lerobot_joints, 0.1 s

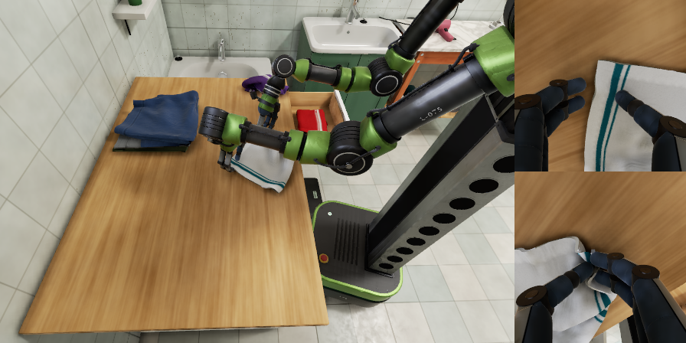R joints -14 10 90 33 -76 124, 539 -48 871, 0 0 -100, -36 -93 0, 0, tips 0 -17 144, 12 -2 145, -12 0 144. L joints 1 25 69 40 -103 81, 602 161 878, 0 0 -100, -24 -97 0, 33, tips 0 26 145, 12 -24 146, -12 -24 147. Torso joints 698. Base. Camera 380 705 1564, 15 -60 -78, -96 -28 3
{"right_j1.pos": -13.9, "right_j2.pos": 9.8, "right_j3.pos": 89.6, "right_j4.pos": 32.9, "right_j5.pos": -76.1, "right_j6.pos": 123.9, "right_grip.pos": 0, "right_thumb_x.pos": 0.0, "right_thumb_y.pos": -16.7, "right_thumb_z.pos": 144.0, "right_index_x.pos": 11.5, "right_index_y.pos": -1.8, "right_index_z.pos": 144.9, "right_middle_x.pos": -11.5, "right_middle_y.pos": -0.5, "right_middle_z.pos": 144.4, "left_j1.pos": 1.0, "left_j2.pos": 24.9, "left_j3.pos": 69.1, "left_j4.pos": 39.6, "left_j5.pos": -102.6, "left_j6.pos": 80.8, "left_grip.pos": 26, "left_thumb_x.pos": 0.0, "left_thumb_y.pos": 25.7, "left_thumb_z.pos": 145.4, "left_index_x.pos": 11.5, "left_index_y.pos": -24.0, "left_index_z.pos": 146.2, "left_middle_x.pos": -11.5, "left_middle_y.pos": -24.5, "left_middle_z.pos": 146.8, "t1.pos": 698.2, "forward.pos": 0.0, "left.pos": 0.0, "turn_left.pos": 0.0}

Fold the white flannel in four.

{"right_j1.pos": -14.3, "right_j2.pos": 9.9, "right_j3.pos": 89.4, "right_j4.pos": 32.8, "right_j5.pos": -75.8, "right_j6.pos": 124.2, "right_grip.pos": 0, "right_thumb_x.pos": 0.0, "right_thumb_y.pos": 3.4, "right_thumb_z.pos": 134.7, "right_index_x.pos": 11.5, "right_index_y.pos": -16.2, "right_index_z.pos": 137.0, "right_middle_x.pos": -11.5, "right_middle_y.pos": -13.1, "right_middle_z.pos": 137.5, "left_j1.pos": 1.0, "left_j2.pos": 24.9, "left_j3.pos": 69.2, "left_j4.pos": 39.7, "left_j5.pos": -102.7, "left_j6.pos": 80.9, "left_grip.pos": 26, "left_thumb_x.pos": 0.0, "left_thumb_y.pos": 26.0, "left_thumb_z.pos": 145.8, "left_index_x.pos": 11.5, "left_index_y.pos": -24.1, "left_index_z.pos": 146.2, "left_middle_x.pos": -11.5, "left_middle_y.pos": -24.9, "left_middle_z.pos": 146.6, "t1.pos": 698.2, "forward.pos": -0.2, "left.pos": -0.1, "turn_left.pos": 0.0}
